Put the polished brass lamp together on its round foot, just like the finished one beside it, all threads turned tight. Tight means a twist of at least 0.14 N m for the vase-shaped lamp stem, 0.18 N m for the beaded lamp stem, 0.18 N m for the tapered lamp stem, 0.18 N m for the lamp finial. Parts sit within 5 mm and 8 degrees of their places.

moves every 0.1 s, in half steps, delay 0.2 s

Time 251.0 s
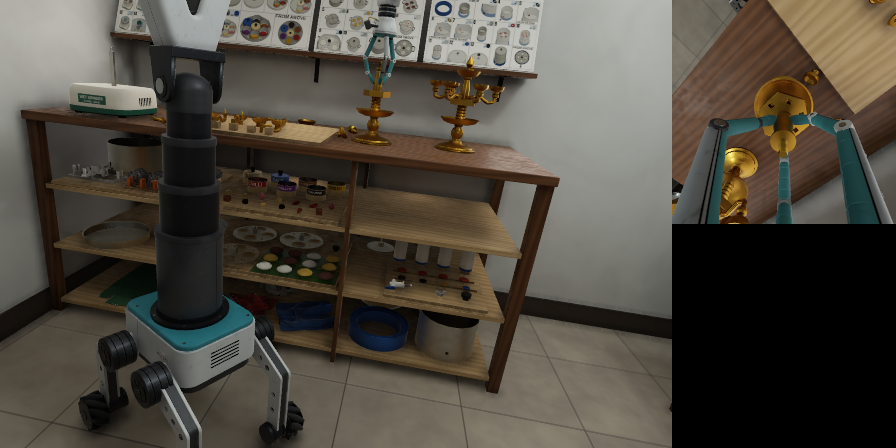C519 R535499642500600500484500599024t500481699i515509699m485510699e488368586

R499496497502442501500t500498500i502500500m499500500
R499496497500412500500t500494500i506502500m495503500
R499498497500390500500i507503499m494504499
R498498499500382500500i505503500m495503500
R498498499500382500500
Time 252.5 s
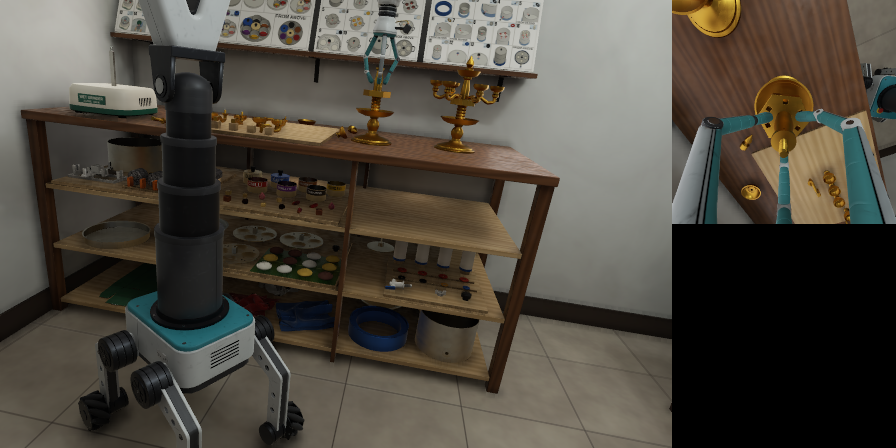C519 R535499641500600500412500452041t500474699i523513699m477514699e511376568

R498496499500506500500t500502500i498499500m502498500
R497496498500510500500t500504500i496498500m504497500
R497498498500520500500i496498500
R497498498500528500500t500504500i496498500m504498500
R499498497500544500500t500504500i496498500m504498500
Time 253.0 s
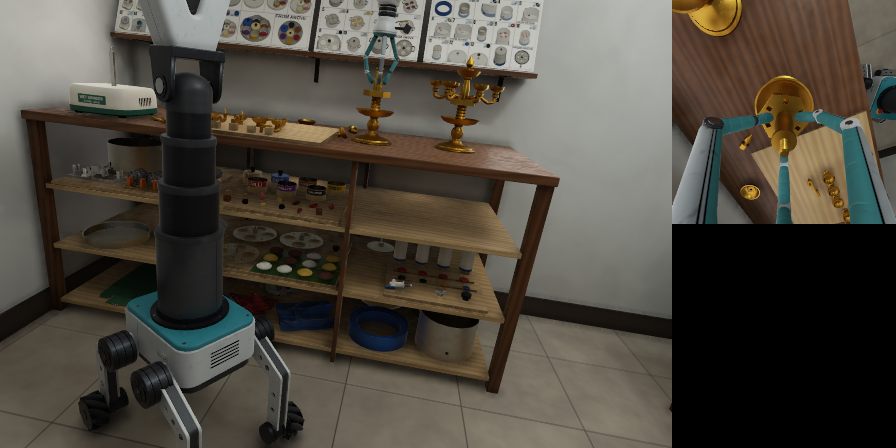C519 R535499642500600500411500455035t500477699i521512699m479512699e511376568

R498498499500556500500i496498500m504498500
R498498499500566500500t500504500i496498500m504498500
R498496499500568500500t500501500i499499499m501499499
R498496499500568500500t500511497i486492495m514490495
R499498497500568500500t500522491i473484487m527482487
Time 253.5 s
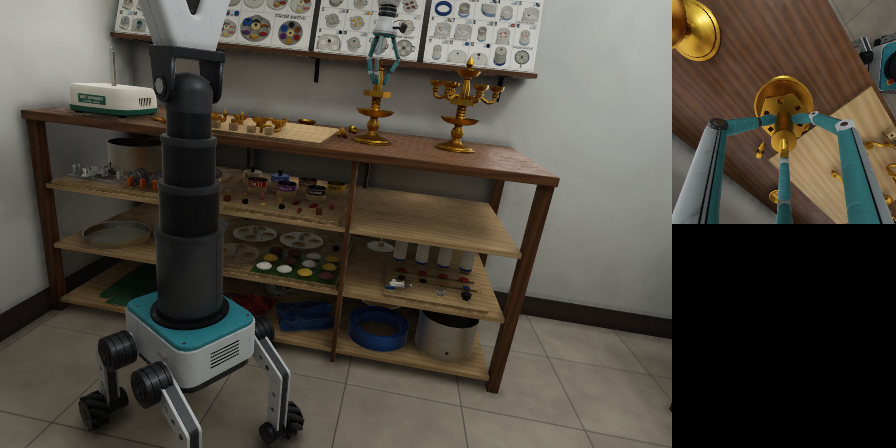C519 R535499642500600500400500496026t500480699i517510700m484511700e506373572

R499498497500568500500t500530487i464479482m535477481
R498496496500568500500t500529488m533477482
R497496498500568500500
R497494498500568500500m532476483
R497496498500570500500t500527489
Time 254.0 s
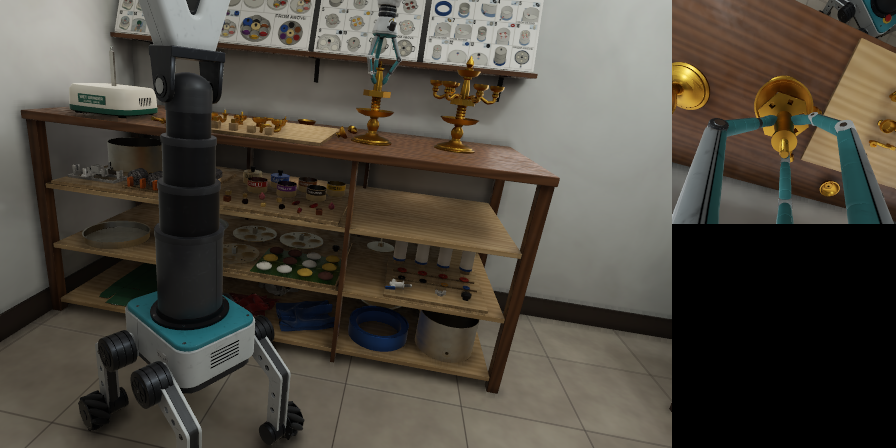C519 R535499642500600500411500546022t500483698i515509698m487510699e500370577

R498496496500570500500
R498494496500568500500
R498494496500566500500m531475483
R498494496500552500500
R498494496500538500500
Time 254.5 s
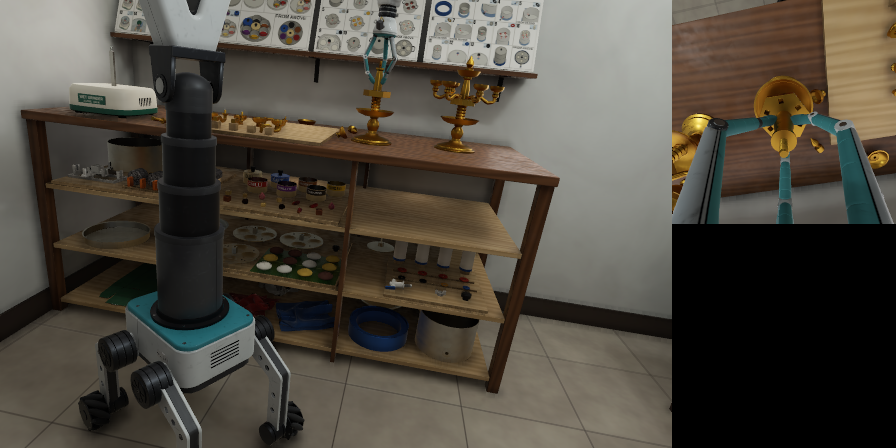C519 R535499642499600500446500584022t500482698i515508698m487510699e493368582

R496494495500528500500i465482483m529473483
R496496495500524500500
R498496496500496500500i463483482m527472483
hold
Rm527471483
